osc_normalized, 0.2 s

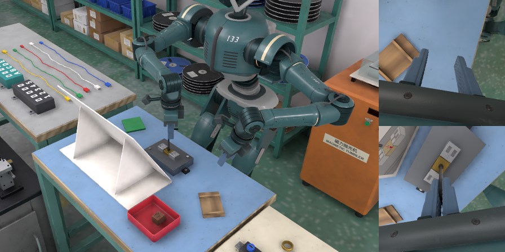R 464 102 116, 0 0 -100, -66 -75 0, 5. L 417 325 118, 0 -37 -93, -100 -2 1, 42. Base. Camera 1211 961 956, -57 -59 -58, -73 69 2

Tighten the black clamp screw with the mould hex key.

[0.016, 0.016, -0.001, -0.002, 0.001, -0.606, 1.00, 0.000, 0.000, 0.000, 0.000, 0.000, 0.000, 0.24, 0.000, 0.000, 0.000]
